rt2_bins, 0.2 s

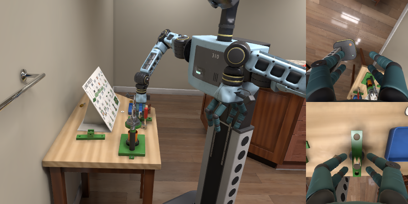R 195 -422 824, -1 0 -100, -51 -86 0, 44, tips 18 -30 131, 19 30 131, -19 30 131, -19 -30 131. L 303 277 1116, -1 0 -100, 98 -18 -1, 54, tips 18 35 131, 19 -35 131, -19 -36 131, -19 35 131. Base. Camera 865 711 1455, -51 -77 -39, -85 53 6

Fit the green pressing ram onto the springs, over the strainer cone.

0 128 128 115 128 128 128 154 128 128 128 128 128 128 128 128 128 128 128 128 128 128 128 128 128 128 132 128 128 128 128 128 128 128 128 128 128 128 128 128 128 128
